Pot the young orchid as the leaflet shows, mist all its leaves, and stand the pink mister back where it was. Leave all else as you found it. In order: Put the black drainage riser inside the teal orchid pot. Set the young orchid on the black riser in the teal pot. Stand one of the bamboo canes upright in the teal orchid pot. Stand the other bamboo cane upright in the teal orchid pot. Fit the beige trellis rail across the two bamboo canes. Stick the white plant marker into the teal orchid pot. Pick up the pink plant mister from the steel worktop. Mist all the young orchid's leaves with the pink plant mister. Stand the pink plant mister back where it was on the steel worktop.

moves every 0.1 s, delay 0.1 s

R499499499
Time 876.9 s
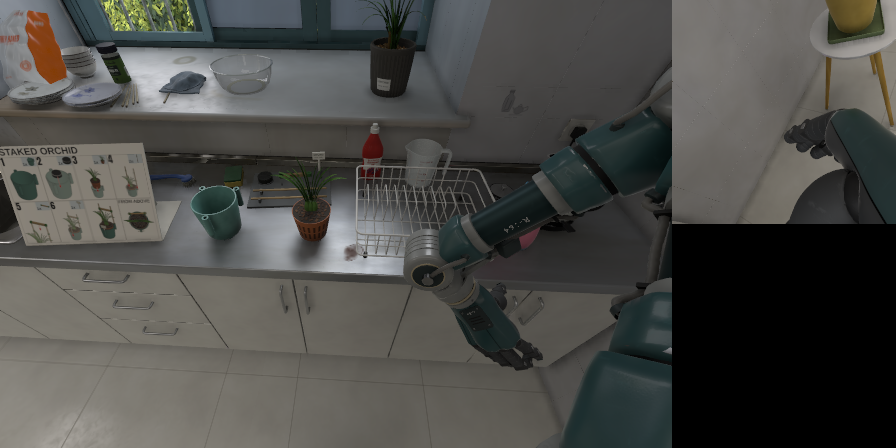C547 R577620305574558534521528406096t515488623i521606624m504606625r487607622l472604602e583526305 E485546

Rm500498500
Ri498500500m500481499r500489501l500498501
Ri496500500m500456485r500458494l502476507
R499500498i495500500m502445462r502437467l506446496
Rm502459456r503449447l507439468
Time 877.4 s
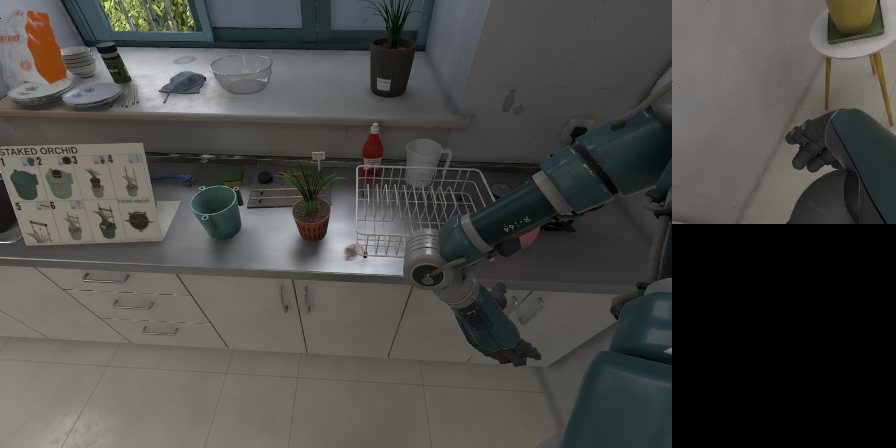C547 R577620305574558534521528406086t515488623i518605624m504573618r487577620l473589608e583525305 E485546

Ri498500500m502482469r502476456l505461455
Rl501489465
Rm500499493r500500496l500501484
Rr500500498l500501494
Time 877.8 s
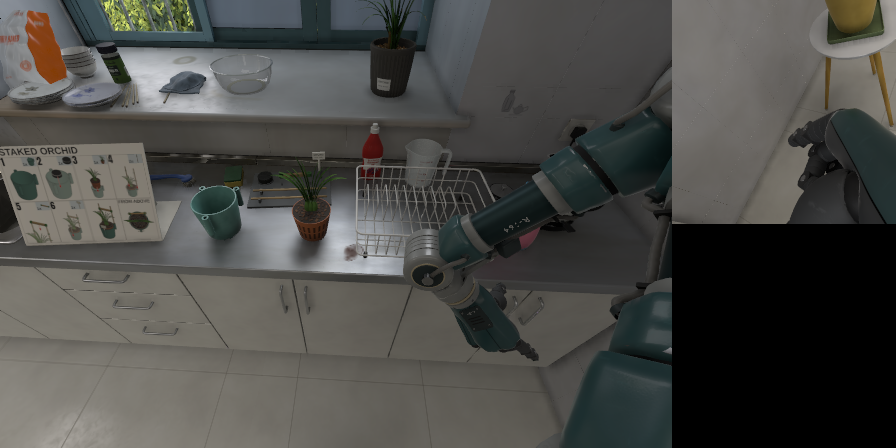C547 R577620305574558534521528406071t515488623i516605624m506544579r490539570l478539564e583526305 E485546

Rr500501496l501500497
R499500498501501501500
R499501498501503503500r500500498
R499502497501506504500r500500499e507497494
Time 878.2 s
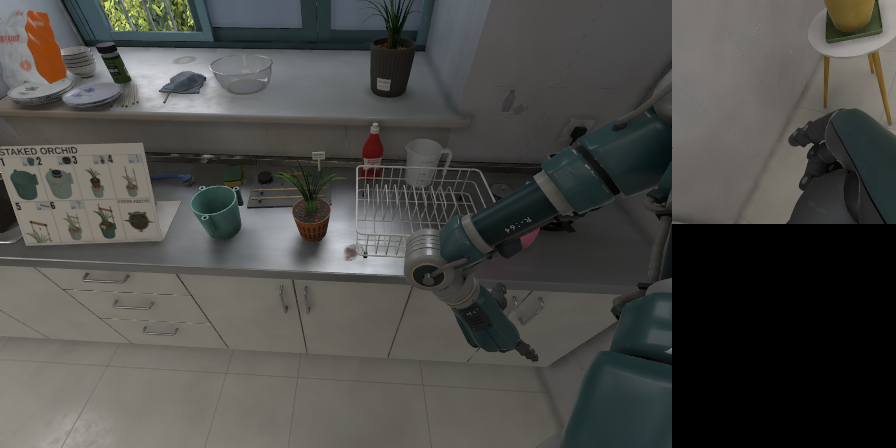C547 R577621305574558533519529406072t515488623i516605624m506543575r490540567l479539560e583526305 E485546

R499503496502508506500e507494492
R497503496503510508500e510494489
R495504496504512510500e514495486
R493506497504514513500e516495484
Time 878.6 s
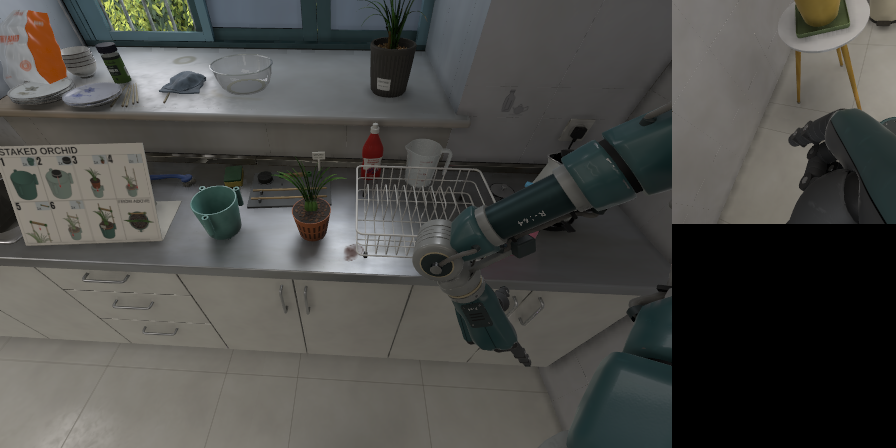C547 R576622304572565526504533406072t515488623i516605624m506543575r490540566l479539560e586524301 E485546

R490507499506515515500e519495481
R487507502507517517500e520497479
R484506504508519519500e521498476
R480505509510520521500e523500474
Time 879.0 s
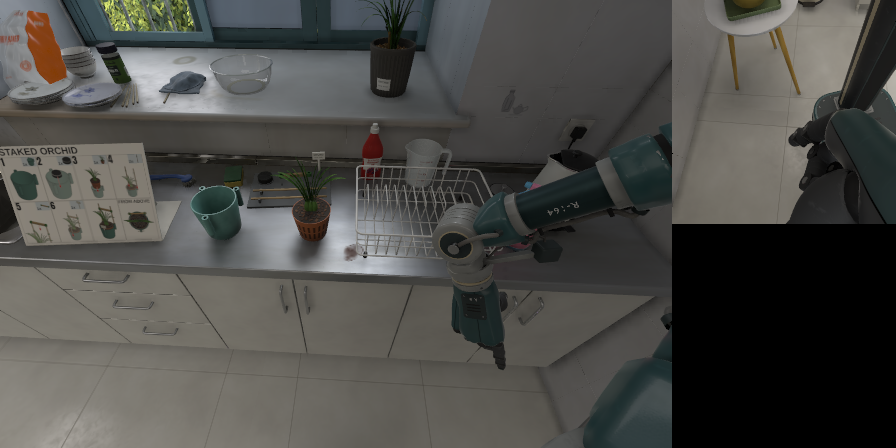C547 R572626304560579516474539412072t515488623i515605624m506543575r490540566l479539560e593521294 E485546

R476503514512522523500e523502473
R473501521513523525500e523506473
R471497527514524526500e524511472
R471492534516525527500e524515471
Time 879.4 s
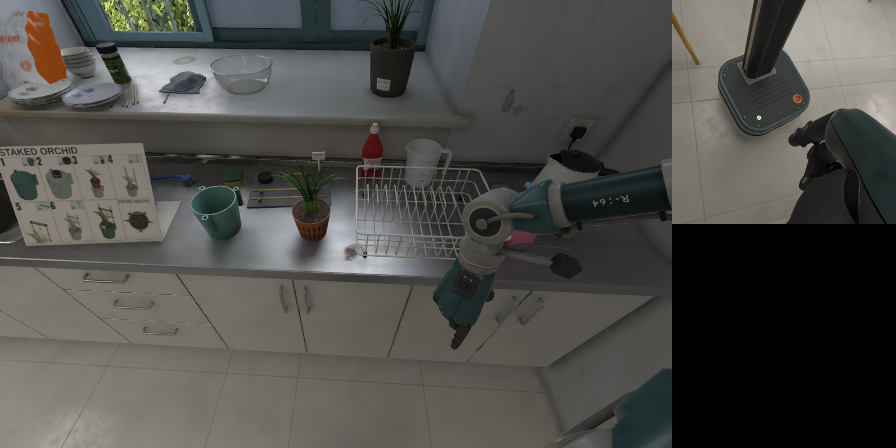C547 R560628312535593516434536434072t515488623i515606624m506543575r490540566l479539560e602522283 E485546

R471486541517526528500e523520473
R474480547518527529500e522522473
R478475551519528529500e520526475
R483470555519529529500e517531480
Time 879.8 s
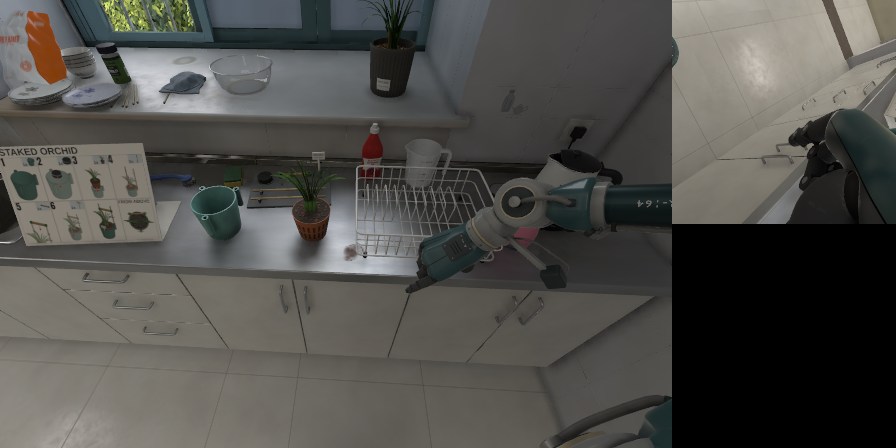C547 R548621331504595532404513474072t515488623i515606624m506543575r490540566l479539560e611528272 E485546

R489465557518529529500
R496463557517530528500
R501463556515530527500
R506464554513530526500
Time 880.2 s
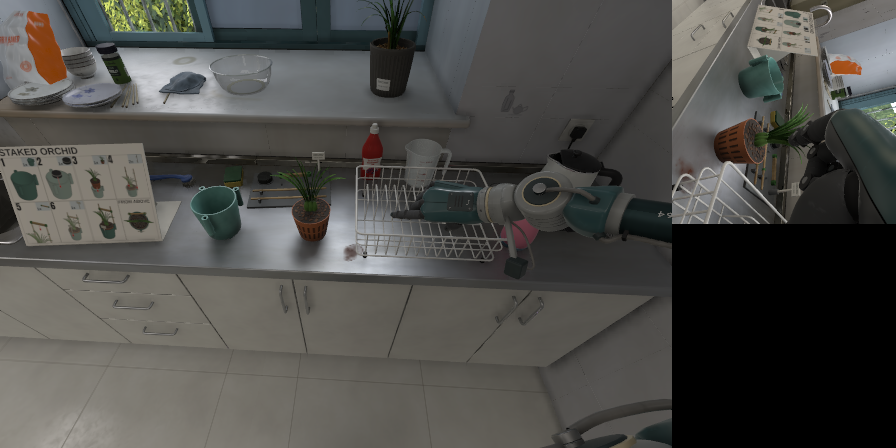C547 R544606356486581557405473515072t515488623i515606624m506543575r490540566l479539560e617541265 E485546

R510467551511530525500
R513471547508530524500
R513477543505528523500e495538514
R511482539503527521500e492533518
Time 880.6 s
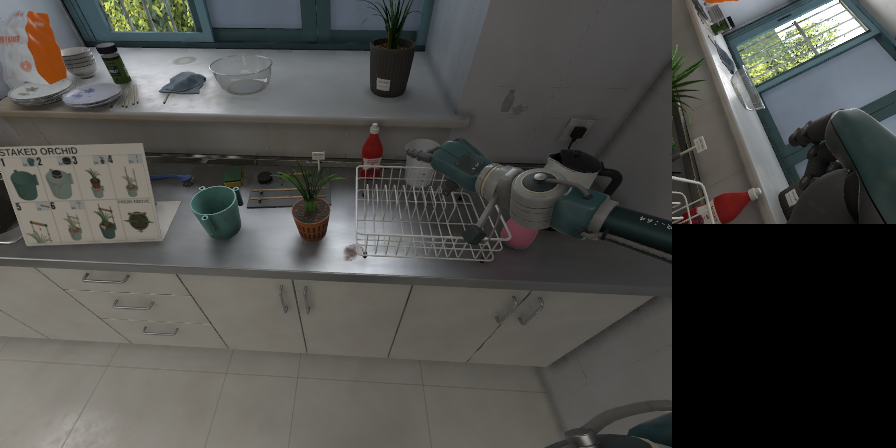C547 R551592380489567574440436548072t515488623i515605624m506543575r490540566l479539560e617559267 E485546

R507485535501525519500e489528522
R504491529498523517500e486523525
R501495525495521516500e486518524
R496497520493519514500e484514526
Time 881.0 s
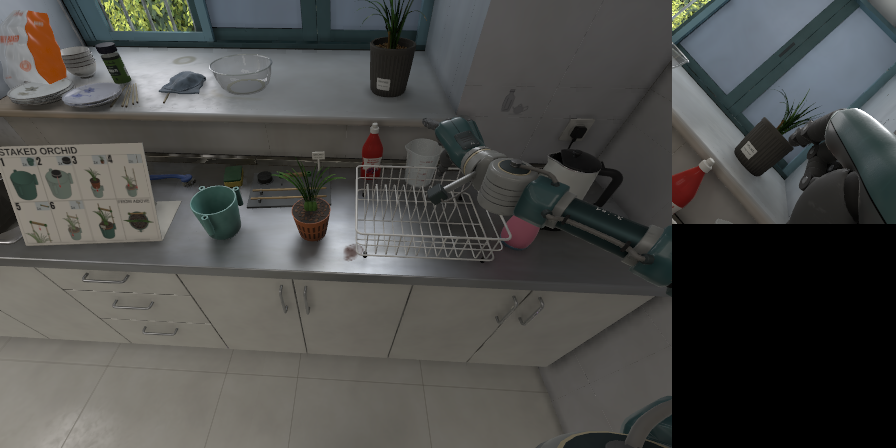C547 R554588393496566575474427563072t515488623i515606624m506543575r490540566l479539560e614567274 E485546

R492499516492517511500e483509527
R488499512492515509500e482505527
R486499509491513507500e482502526
R484499506490511505500e482499525
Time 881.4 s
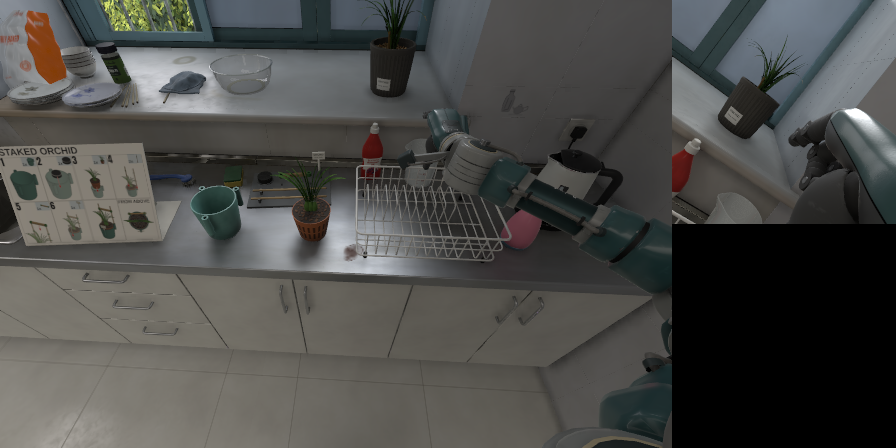C547 R551588399502574567503433574072t515488623i515606624m506543575r490540566l479539560e607572286 E485546

R483497503490509503500e483495523
R482496501491508502500e484492521
R483496498491507502500e484492519
R484495497492506501500e485493517
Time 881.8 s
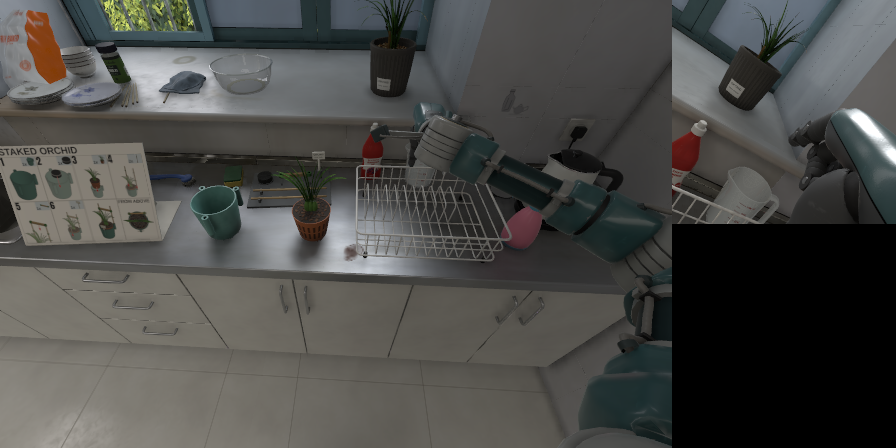C547 R543588401506584553518447583072t515488623i515605624m506543575r490540566l479539560e597569298 E485546

R486494496493505500500e486493515
R487494495494504499500e489491512
R489494495494503499500e489491511
R491495496495502499500e492493508
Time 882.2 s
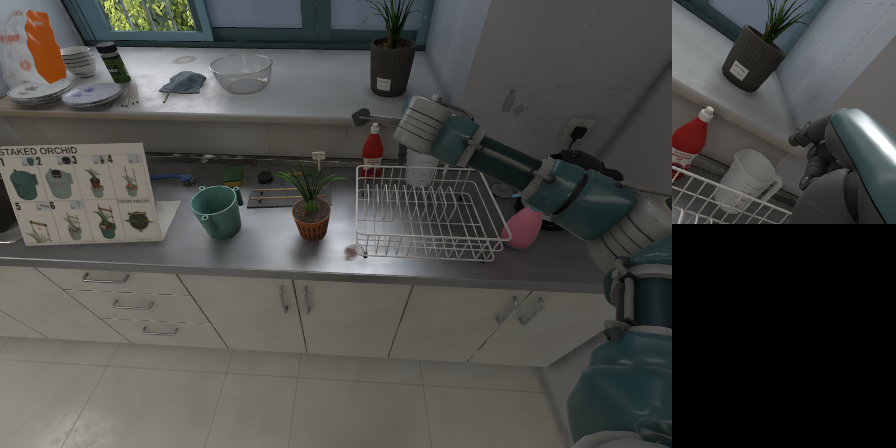C547 R539586399509589545522454586072t515488623i515606624m506543575r490540566l479539560e593566302 E485546

R494496496497502499500e494494506
R495497496498501499500
hold
hold
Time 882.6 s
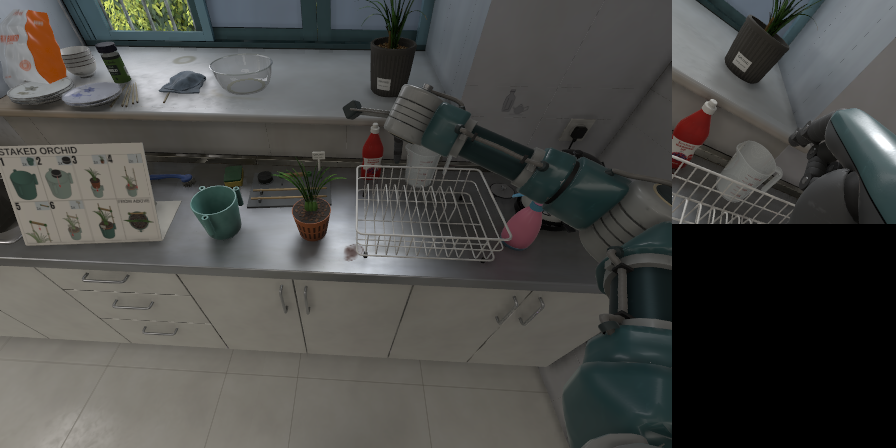C547 R536585398511591541524458587072t515488623i515606624m506543575r490540566l479539560e591564305 E485546

hold
hold
R499499498
R499498497
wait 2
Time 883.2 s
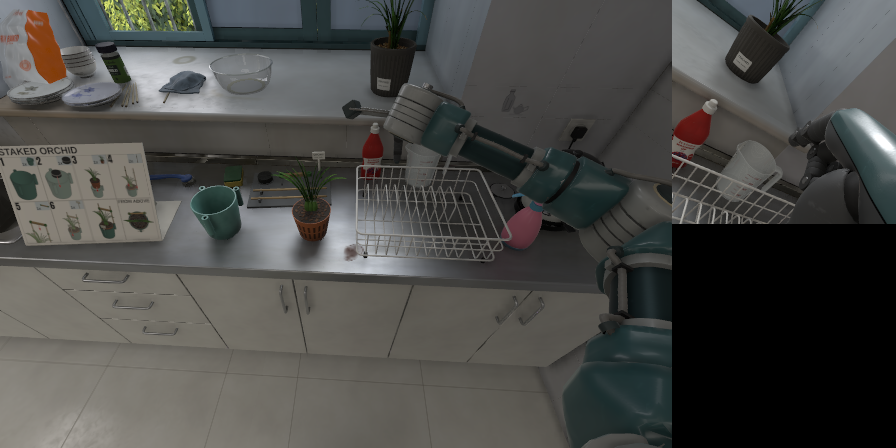C547 R536584398511591541524458587072t515488623i515606624m506543575r490540566l479539560e591564305 E485546

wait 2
B504504500
B510509500
B516516500
B523522501
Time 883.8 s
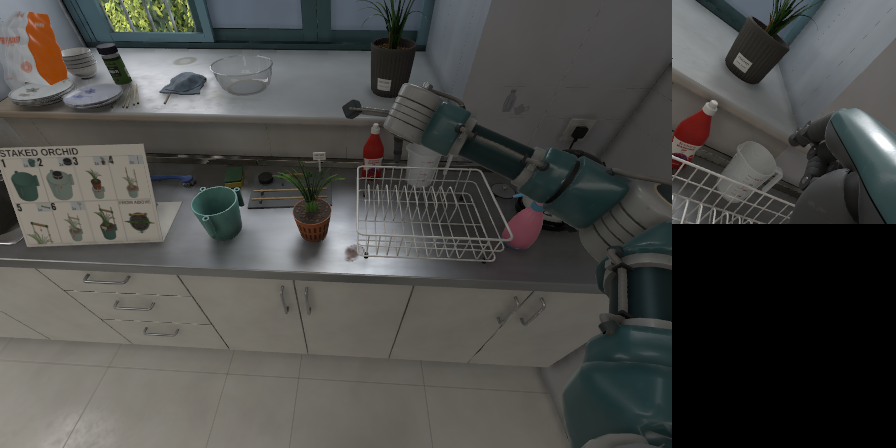C547 R536584398511591541524458587072t515488623i515606624m506543575r490540566l479539560e589564306 E485546

B529528502
B534533502
B538538501
B542542501
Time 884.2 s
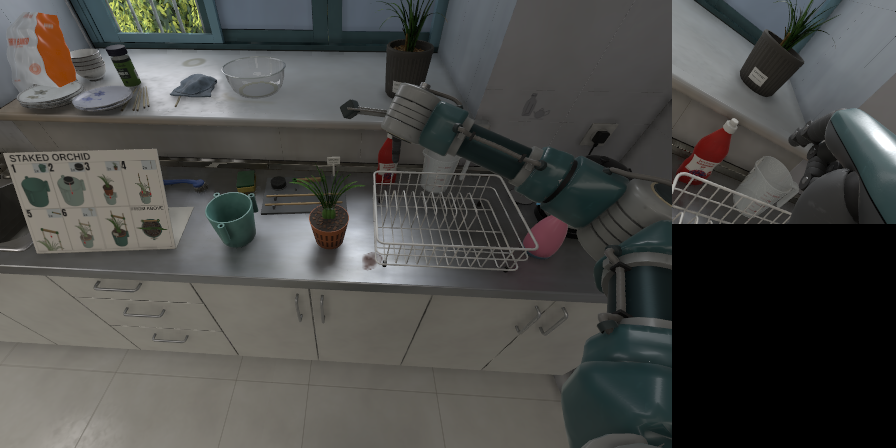C547 R536584398511590541523457587072t515488623i515606624m506543575r490540566l479539560e587564307 E485546

B545545502
R499500499 B547547502
B549548502
B551549502
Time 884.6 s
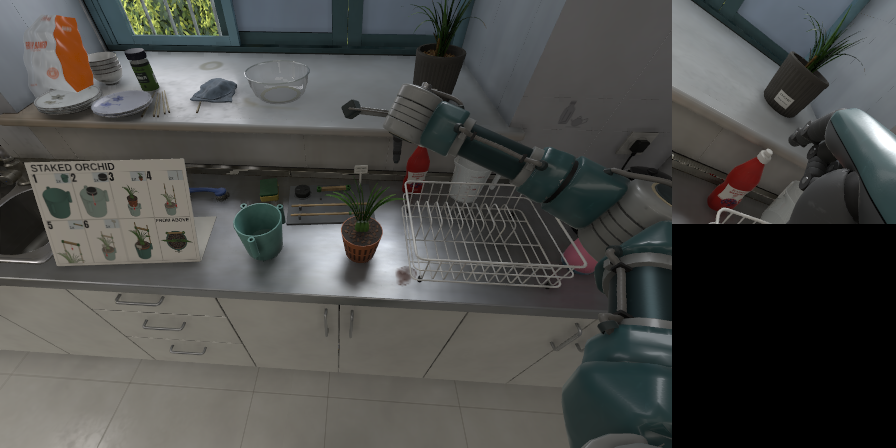C547 R536585398511591541524458587072t515488623i515606624m506543575r490540566l479539560e590564305 E485546

B551550502
B550549502
B548547502
B546545502
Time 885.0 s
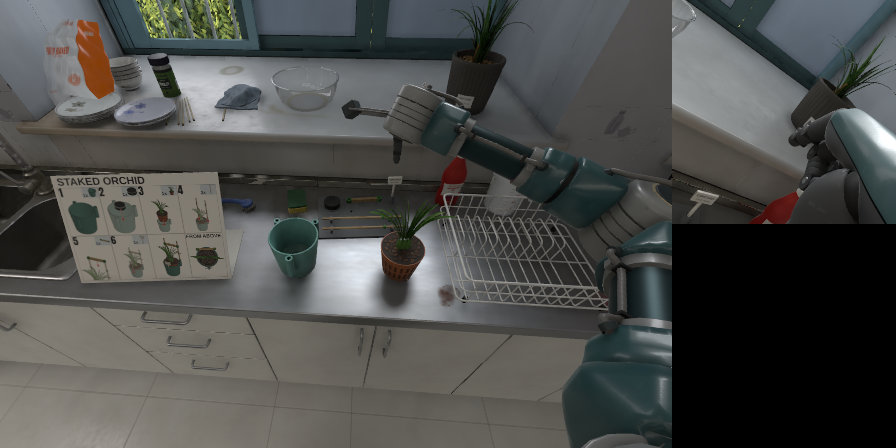C547 R536585398511591541524458587072t515488623i515606624m506543575r490540566l479539560e586564308 E485546

B543542502
B538538501
B534534500
B529529500
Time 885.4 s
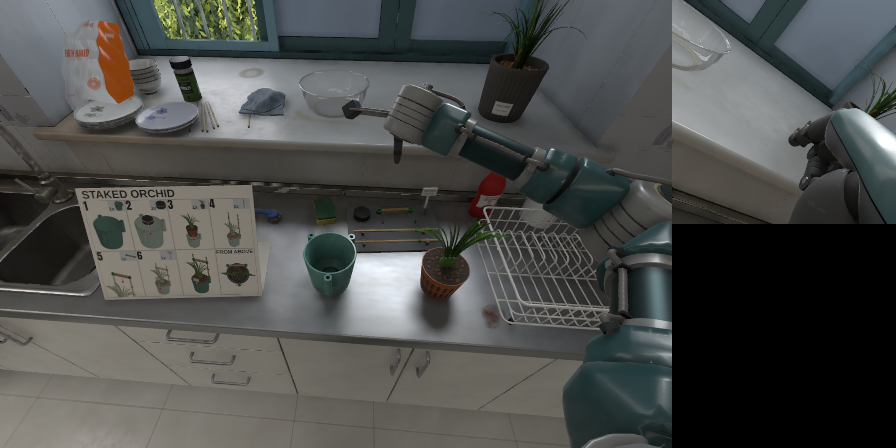C547 R537585397511591541523458588072t515488623i515606624m506543575r490540566l479539560e592563304 E485546

B523523501
B517516501
B511510501
B505505500
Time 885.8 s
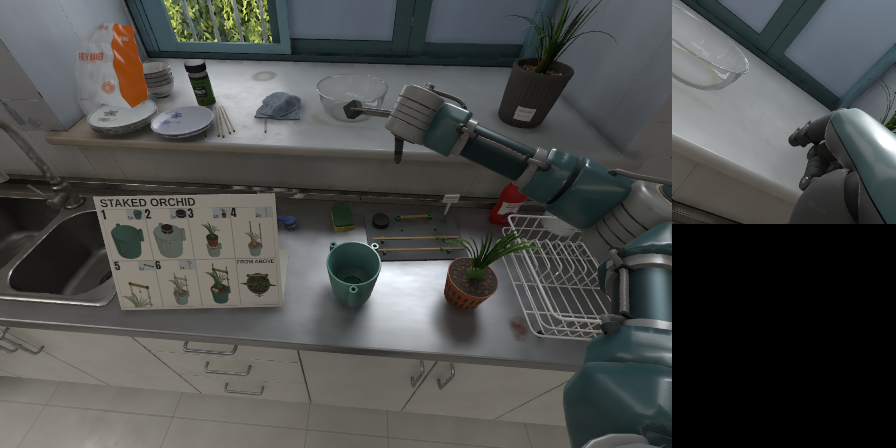C547 R537585397511591541524458588072t515488623i515606624m506543575r490540566l479539560e592564304 E485546

hold
hold
hold
hold
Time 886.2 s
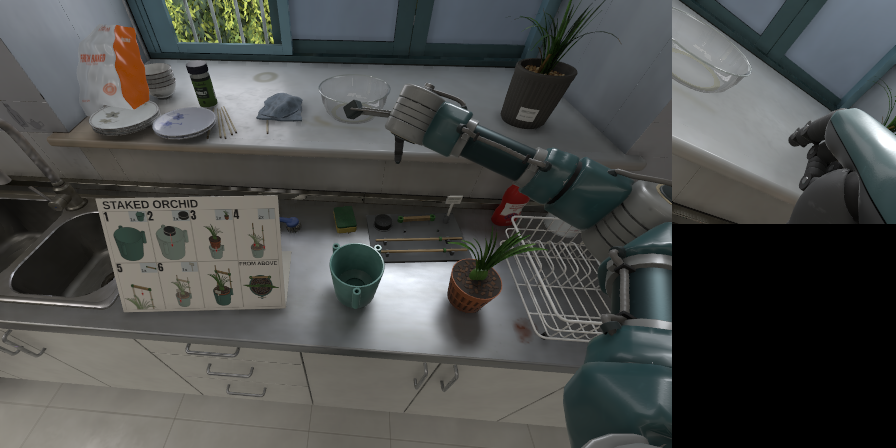C547 R537584397511591541524458587072t515488623i515606624m506543575r490540566l479539560e591564305 E485546

hold
R499502498e501504499
R500508498e501510499
R500515498e501516500
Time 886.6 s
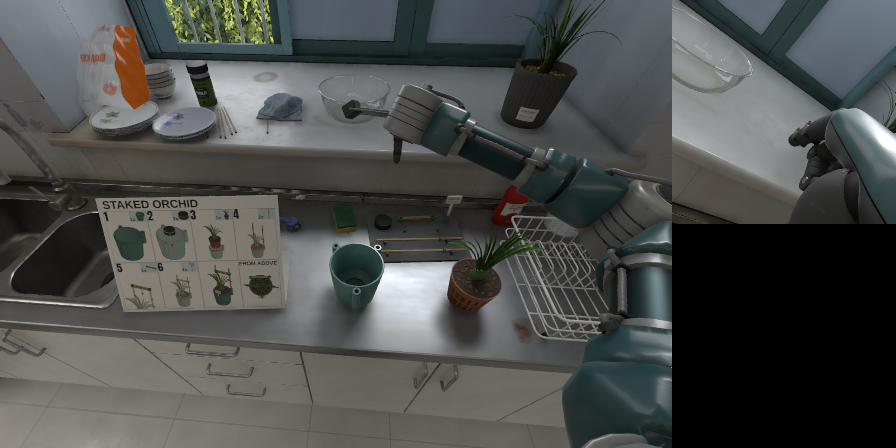C547 R536585398511591541524458587072t515488623i515606624m506543575r490540566l479539560e591564305 E485546

R500521499e500521500
R499526499e501524499
R499526498e501524499
R499524498e500524500
